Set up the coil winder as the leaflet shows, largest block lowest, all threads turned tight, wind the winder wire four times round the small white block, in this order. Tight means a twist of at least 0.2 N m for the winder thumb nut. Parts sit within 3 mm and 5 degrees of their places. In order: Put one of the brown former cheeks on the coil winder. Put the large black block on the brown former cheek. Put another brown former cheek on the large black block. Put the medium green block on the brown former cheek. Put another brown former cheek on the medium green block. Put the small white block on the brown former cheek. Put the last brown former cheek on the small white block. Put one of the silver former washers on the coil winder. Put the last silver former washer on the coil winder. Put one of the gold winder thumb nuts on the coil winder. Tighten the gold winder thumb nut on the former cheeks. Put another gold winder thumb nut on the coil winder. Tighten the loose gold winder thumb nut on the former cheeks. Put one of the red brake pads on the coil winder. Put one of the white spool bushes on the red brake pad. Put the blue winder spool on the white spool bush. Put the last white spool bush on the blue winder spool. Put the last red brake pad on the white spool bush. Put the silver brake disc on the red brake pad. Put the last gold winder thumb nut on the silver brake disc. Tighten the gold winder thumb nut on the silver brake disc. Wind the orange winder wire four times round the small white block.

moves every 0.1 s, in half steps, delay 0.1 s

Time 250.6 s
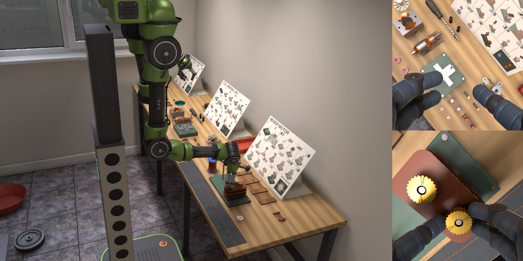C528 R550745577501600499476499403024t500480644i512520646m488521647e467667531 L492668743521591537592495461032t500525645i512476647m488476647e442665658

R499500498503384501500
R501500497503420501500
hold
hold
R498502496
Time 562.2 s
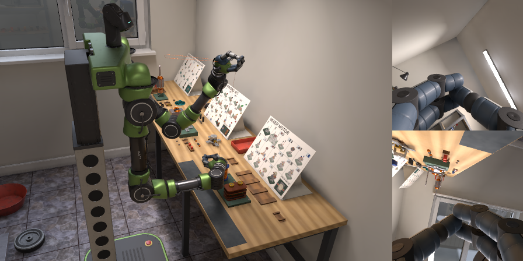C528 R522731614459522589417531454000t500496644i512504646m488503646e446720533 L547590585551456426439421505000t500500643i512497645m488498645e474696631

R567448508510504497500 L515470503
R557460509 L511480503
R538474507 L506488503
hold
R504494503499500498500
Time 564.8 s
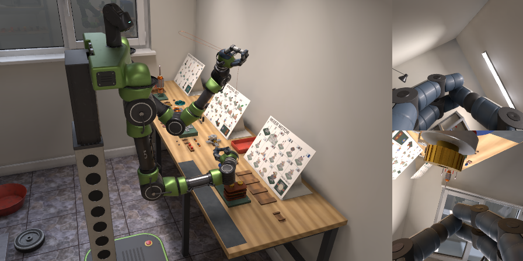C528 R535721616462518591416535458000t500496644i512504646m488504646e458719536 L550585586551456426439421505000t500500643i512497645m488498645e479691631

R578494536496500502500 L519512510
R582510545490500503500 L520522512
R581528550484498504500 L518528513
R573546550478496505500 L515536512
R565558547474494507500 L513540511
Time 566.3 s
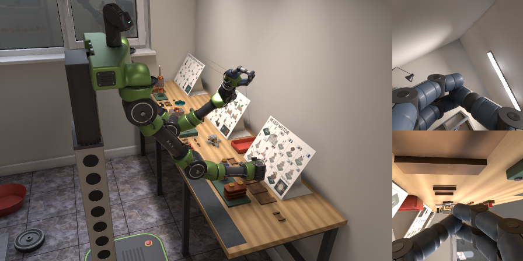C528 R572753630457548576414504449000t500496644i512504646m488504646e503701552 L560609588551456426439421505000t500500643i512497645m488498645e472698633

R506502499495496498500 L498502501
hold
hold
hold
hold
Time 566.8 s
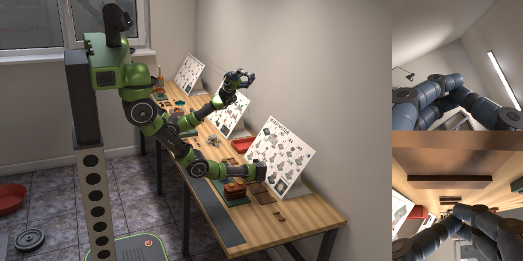C528 R574756629459551576413504450000t500496644i512504646m488504646e504700552 L560611588551456426439421505000t500500643i512497645m488498645e472698633

hold
hold
L498498501
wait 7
R491480505504492500500 L498486505
R480460506511492499500 L497472506
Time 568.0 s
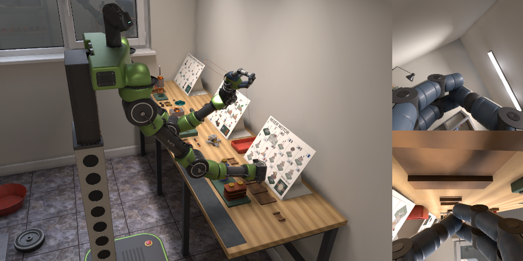C528 R574756629459551576413504451000t500496644i512504646m488504646e504700552 L561611588551456426439421505000t500500643i512497645m488498645e472698633

R465436507520492499500 L494452510
R454422506524492499500 L489440510
R447414503530494498500 L487432509
R444410500532496497500 L486428507
R444410493532498497500 L486426503
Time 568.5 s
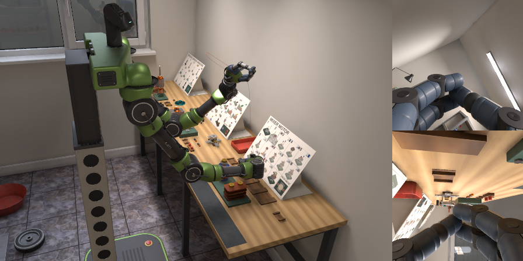C528 R569744631458543580415512449000t500496644i512504646m488504646e497706550 L560602590551456426439421505000t500500643i512497645m488498645e475695634

R443410487529498496500 L487424500
R441412479527500495500 L485422497
R439414473527502495500 L481422494
R436418468525504496500 L478422493
R432422466525504496500 L475426491
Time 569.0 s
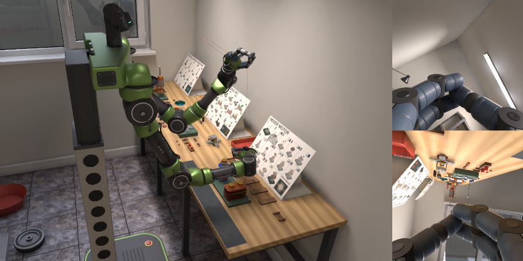C528 R558726628459528587416525452000t500496644i512504646m488504646e484713545 L558587590551456426439421505000t500500643i512497645m488498645e482689633

R427428464525502496500 L472428490
R422438464525502496500 L472434490
R413450464520502499500 L470442491
R407462465516500501500 L469452492
R402474468513500502500 L466464491
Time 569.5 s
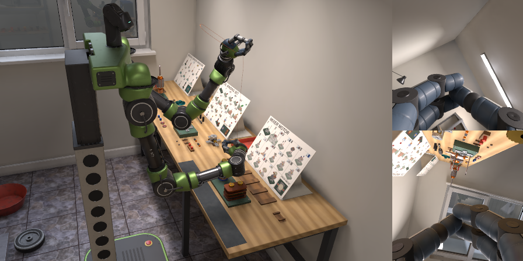C528 R544712621462515591416535459000t500496644i512504646m488504646e467718539 L553574587551456426439421505000t500500643i512497645m488498645e487683632

R399486467511498503500 L466474491
R400500464510498506500 L468484490
R404510460508498507500 L470494491
R410522453505496509500 L471504488
R417530449503494510500 L473512487
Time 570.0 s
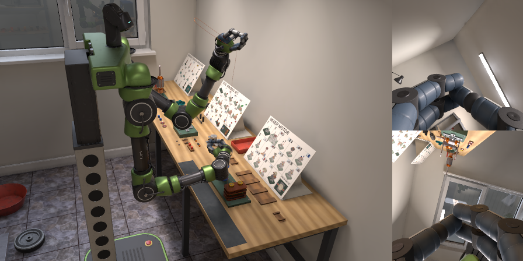C528 R525710614462508592415535461000t500496644i512504646m488504646e448720533 L547569585551456426439421505000t500500643i512498645m488498645e487682630

R429532451503494510500 L475514486
R444528457 L480512488
R465518471503498505500 L486508491
R481508485 L494504497
R491502496501498502500
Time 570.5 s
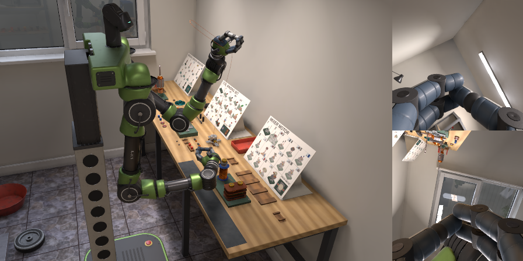C528 R511715605459504591414531460000t500496644i512504646m488504646e434718531 L543571583551456426439421505000t500500643i512497645m488498645e484685628

hold
R498500501i500499500
hold
hold
hold
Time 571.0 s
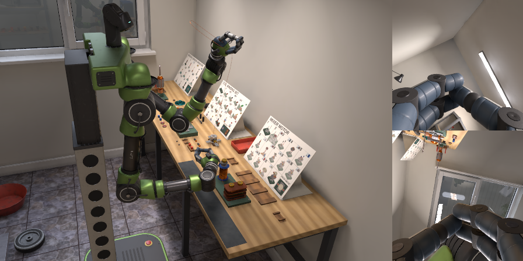C528 R511716604458503591414531459000t500496644i512503646m488503646e433718531 L543571583551456426439421505000t500500643i512497645m488498645e484685628

R498500501 L494498501
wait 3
R503500492503500501500 L495492496
R507502483504502500500 L498484492
R510504472507504501500 L498474488
R513504464510504502500 L501468484
R515504460511504503500 L499464480
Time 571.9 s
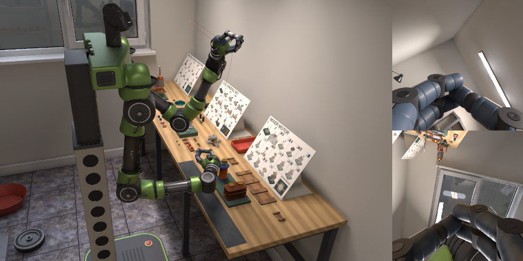C528 R512716602459502591414531461000t500496644i512503646m488503646e434718531 L543570582551456426439421505000t500500643i512497645m488498645e485684627

R517504459511504503500 L499464480
R514504463511502503500 L498468483
R509504470508502503500 L498472488
R504502482505502502500 L498480492
Ri500501500
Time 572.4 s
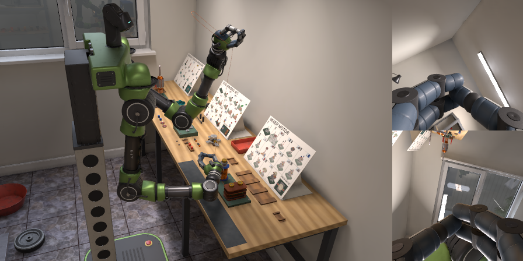C528 R515717594461494592412532465000t500496644i512503646m488503646e435719533 L544563578551456426439421505000t500500643i512498645m488498645e488679624

R499500498
hold
hold
R509498500 L497498504
R523496501502502499500 L499500503503500501500
R541494501i500499500 L503504505
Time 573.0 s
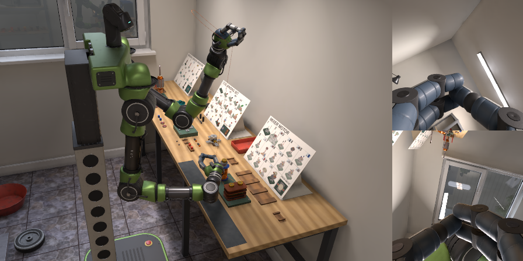C528 R516717593461493592412532465000t500496644i512504646m488503646e436719533 L544562577551456426439421506000t500500643i512498645m488498645e489678624

R554492503503504496500 L505506506
R559492505 L508506507
R561490509 L510504506
R559490514501502497500t500507496i500494497m500494497 L512502505
R558490517t500516491i500487493m500487493 L511500508
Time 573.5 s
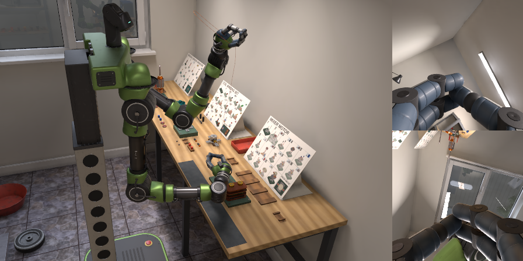C528 R526716594463493593412534467000t500496644i512503646m488503646e445720534 L546563578551457426439421505000t500500643i512497645m488498645e489678625

R552492518501502497500t500519489i500485492m500485492 L510498506
R542494516t500512494i500490495m500490495 L506498508
R527494513t500516491i500486493m500486493 L503498505
R513496507499500498500
L496498502
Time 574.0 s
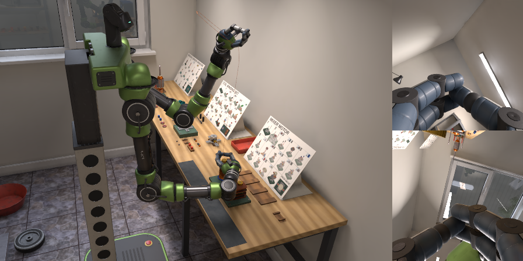C528 R537715597463492593412535468000t500499642i512501645m488502645e455720534 L549564579551457426439421504000t500500643i512497645m488498645e490677626

Rt500516491
hold
Ri500486492
R496498497t500516491
R497498490
R497498481501502497500
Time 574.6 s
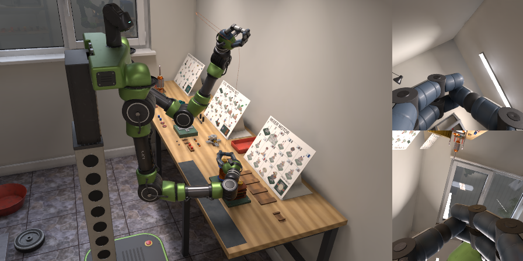C528 R538715597463493593412535468000t500500642i512501645m488502645e456720534 L549563579551457426439421504000t500500643i512497645m488498645e490677626

R497500472m500486492
R497500468501502497500
R498500470501502497500
R497498477
hold
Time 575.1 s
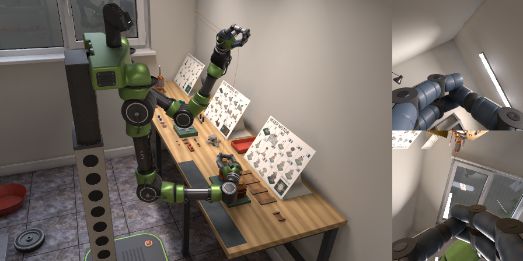C528 R537715591464493593412537469000t500500642i512501645m488501645e455720534 L549563579551457426439421504000t500500643i512497645m488498645e490677626

hold
hold
Rt500514492i500487493m500488493
Rt500508496i500493497m500493497
Rt500502499i500498499m500498499
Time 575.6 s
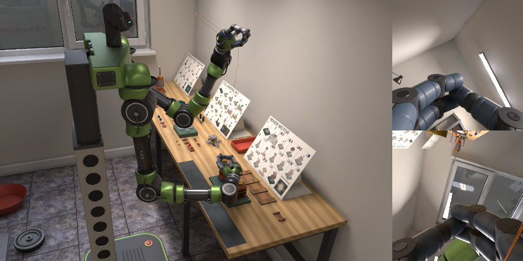C528 R537715590465493593412537469000t500500642i512501645m488502645e455720534 L549563579551457426439421505000t500500643i512498645m488498645e490677626

Rt500497502i500502501m500502501
Rt500497501
Rm500501500
hold
hold
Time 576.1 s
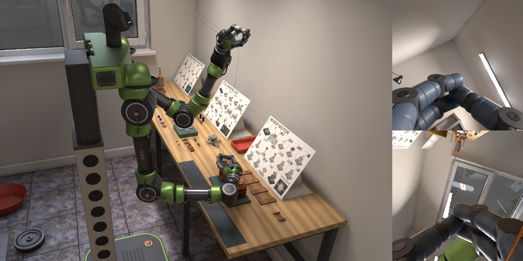C528 R537715590465493593412537469000t500497643i512504646m488504646e455720534 L549563579551457426439421504000t500500643i512497645m488498645e490677626

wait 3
Rt500498500i500501500
hold
hold
R500498521497500499500m500501500 L497498504
R501496540495500498500 L499498507
R506494567491500496500 L504500512
R511494582488498495500t500499501i500501500 L507502517
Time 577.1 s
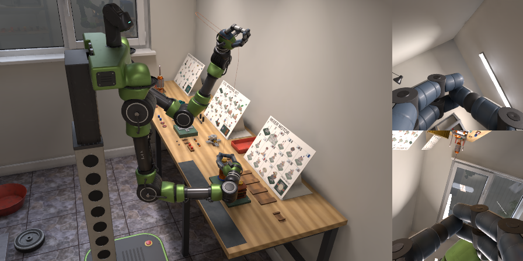C528 R538715593464495593413537469000t500496643i512504646m488504646e456720534 L549563579551457426439421505000t500500643i512497645m488498645e490677626

R519496592486498494500t500507497i500494497m500494497 L508506520
R526502593484498495500t500515492i500487493m500487494 L510508524497500499500
R534508591482498496500t500518490i500484492m500484492 L511516526
R541516587478498496500 L514522527
R547522581476496497500 L514530527500500500500
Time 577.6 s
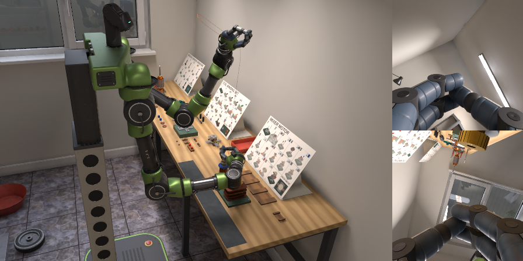C528 R543715611462505593414536463000t500500642i512502645m488502645e463719536 L552565583551456426439421505000t500500643i512498645m488498645e490678628

R552530574474496498500 L514536527
R555540566472496499500 L513544525
R555550557471496501500 L513550520
R552560547472498503500m500486493 L512558514
R550568539473498505500 L509562509
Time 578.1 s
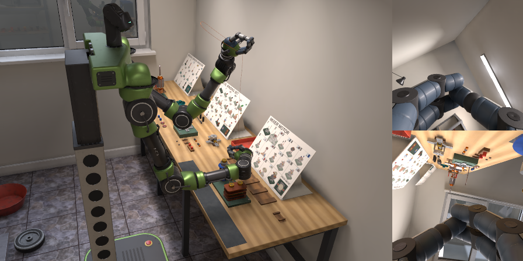C528 R554724625459522589416529454000t500500641i512501645m488502645e477715542 L555574588551456426439421505000t500500643i512497645m488498645e487682632

R548574531471498506500 L510568506
R547578525470496507500t500516491 L509570504
R548580518468496508500 L509574504
R547580512467498506500 L508576503
R549578504468500503500i500485492 L509580500
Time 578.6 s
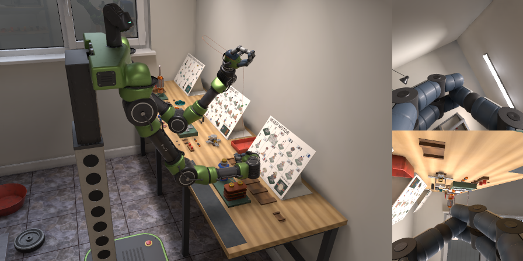C528 R564740630455536582416515448000t500501642i512502645m488502645e492709548 L558588589551456426439421505000t500500643i512497645m488498645e482689633

R548574497471502501500 L510580497
R545566492475504500500 L509572495
R538552491479504500500 L506558495
R526534493486502498500 L503538496
hold
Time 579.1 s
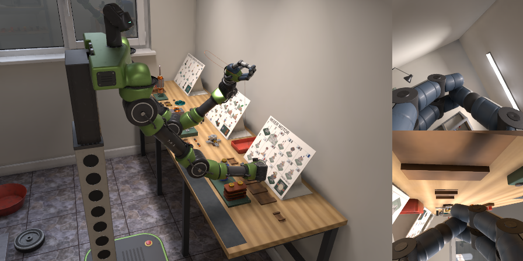C528 R574754629456549575415504448000t500501642i512501645m488502645e504700552 L560603588551456426439421505000t500500643i512497645m488498645e475695633

hold
R498498501497500499500
hold
hold
hold
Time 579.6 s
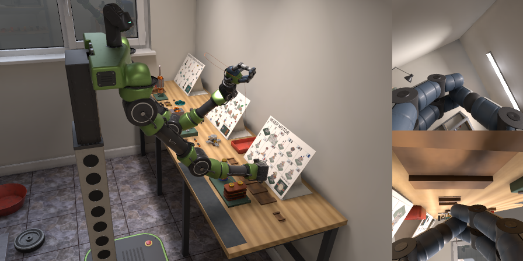C528 R575756629457551574415503448000t500501642i512501645m488502645e506698553 L560604588551456426439421505000t500500643i512498645m488498645e474696633

hold
R510504493499502498500 L504508482
R523512483500504496500 L511516460
R540518468501510493500 L520524431
R547518457503512489500 L524528408
R552506444507514487500 L526524394
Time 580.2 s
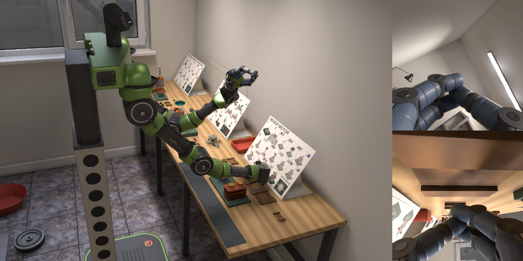C528 R579758626461552576413505451000t500501642i512501645m488502645e509697552 L563607581551456426439421505000t500500643i512498645m488498645e475696631

R548494436511514487500 L526518389
R542482430514512488500 L522512391
R534476428516510492500 L519512398
R526476434515508494500 L513510412
R519478445512506498500 L508508430
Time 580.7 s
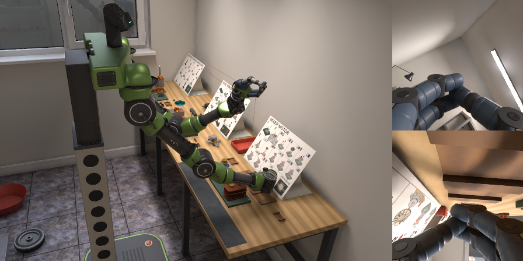C528 R589756613472548583410516460000t500501642i512501645m488502645e511696546 L568611560551456426439421506000t500500643i512498645m488498645e477692621

R509486466509504500500 L505506457
R502490483504502500500 L500502479
hold
hold
hold
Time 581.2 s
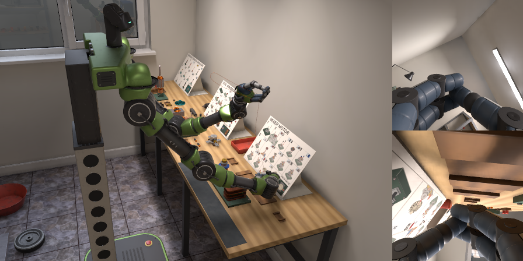C528 R591754607474544586409519463000t500501642i512501645m488502645e512696542 L570612552551456426439421505000t500500643i512498645m488498645e478690616

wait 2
R496496500
hold
R494496501
hold
R496496500
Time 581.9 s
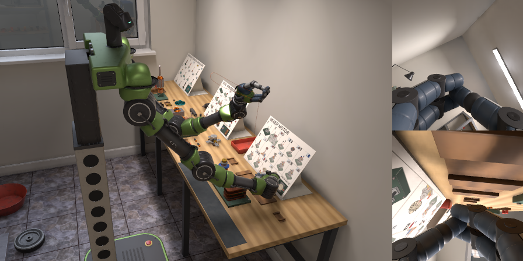C528 R591754607474544586409518463000t500501642i512501645m488502645e511696542 L569612552551456426439421505000t500500643i512498645m488498645e478690616

hold
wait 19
R499490485503500501500 L498498501
R501482468508500503500 L501498502
R505474445514502504500 L504498500
R506470429516502505500 L506498499
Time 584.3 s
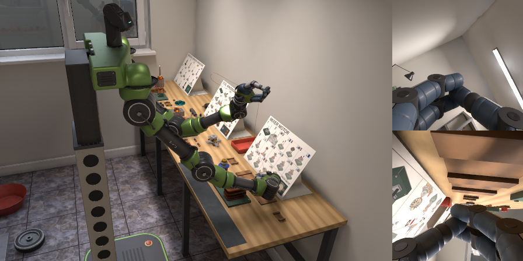C528 R591753604474542587409519464000t500501642i512501645m488502645e511696541 L570612552551456426439421505000t500500643i512498645m488498645e478689616

R503468419518502504500 L504496495
R495468417516502505500 L502494495
R485472415516502505500 L496492493
R474476416514502506500 L492488493
R465480417512500505500 L489486492
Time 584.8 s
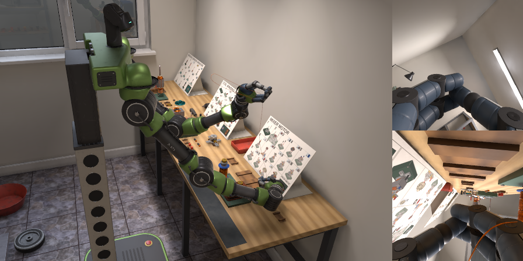C528 R592747588475531592407520468000t500501642i512501645m488502645e510698534 L571612551551456426439421505000t500500643i512498645m488498645e479688615

R458484420509500504500 L489486492
R453486423 L489488497
R450488427505500502500 L490488498
R454490434 L491488500
R460492446 L491490500
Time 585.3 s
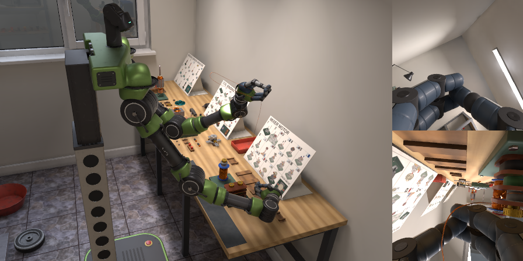C528 R583744572475525593407519470000t500501642i512501645m488502645e501704527 L570609549551456426439421505000t500500643i512498645m488498645e479688615

R473496467
hold
hold
hold
hold
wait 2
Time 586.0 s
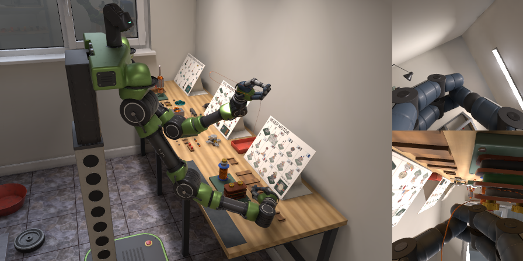C528 R579744567474524594407519470000t500501642i512501645m488502645e496707525 L569609549551456426439421505000t500500643i512498645m488498645e479688614

R508496516 L497500504
R520498534 L498506505
R537500557497500499500 L500512509
R544506574 L501520511
R546510587494500497500 L498524514
R541516591489500497500 L498528517
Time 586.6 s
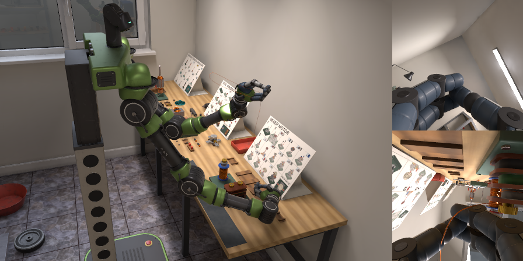C528 R584744574474525593407519469000t500501642i512501645m488502645e501704527 L570610550551456426439421505000t500500643i512498645m488498645e479688615

R534520595486498494500 L495530521
R526524597483498493500 L493528526
R514524599482498491500 L491524534
R504524602480498492500 L489516544
R490516602479496495500 L487504557
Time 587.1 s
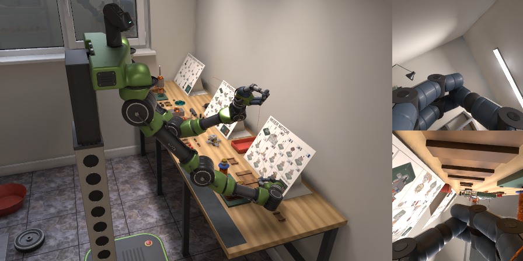C528 R592749593474534590408519466000t500501642i512501645m488502645e511696535 L570616554551456426439421505000t500500643i512498645m488498645e476691618

R479508602478496496500 L486492568
R465496597480494497500 L483476575
R454484592484492499500 L480466578
R443470582496490502500 L477456573
R439460573510488502500 L476448567
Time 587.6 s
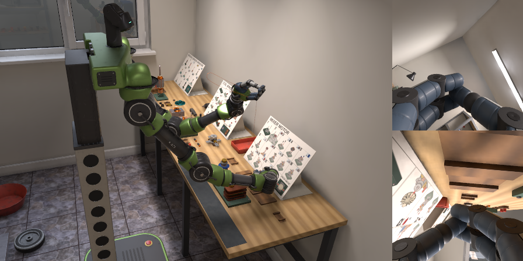C528 R588751612471547584410516460000t500501642i512501645m488502645e507699544 L567615567551456426439421505000t500500643i512498645m488498645e475694624

R434450559520486503500 L474442559
R432440551524486503500 L472434551
R429432537525486505500t500513493i500487494m500487494 L472424542
R428428526527488504500t500507496i500492496m500493496 L472414533
R430424509530492500500t500501500i500498499m500498499 L473404526
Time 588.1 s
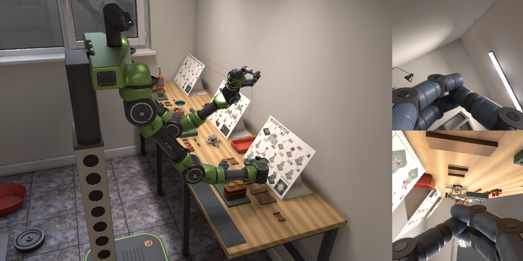C528 R575741625463537585413519454000t500500642i512502645m488502645e499705547 L563603579551456426439421505000t500500643i512498645m488498645e476694628

R431424493531496499500t500496502i500502501m500502501 L472396519
R433424476533500498500t500497501i500501500 L473390512
R436426464533502498500 L473388505
R438432451533502498500 L475394500
R439440439533502498500t500498501 L472404494
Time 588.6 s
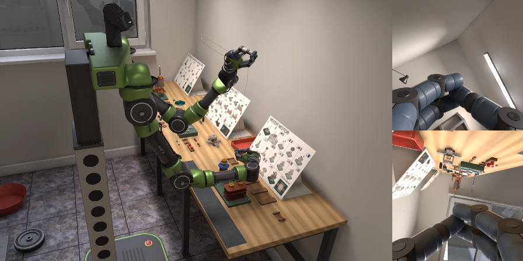C528 R562726624461520590415529456000t500498643i512504646m488504646e485712543 L558583582551456426439421505000t500500643i512498645m488498645e484686629

R440450430528502501500 L472420490
R441460422524502503500t500506497i500494497m500494497 L470436486
R441472418519502506500t500514492i500487493m500487493 L469452485
R440482416517500507500t500518489i500484491m500484491 L470466482
R438490415517500507500t500516490i500485492m500485492 L471478479
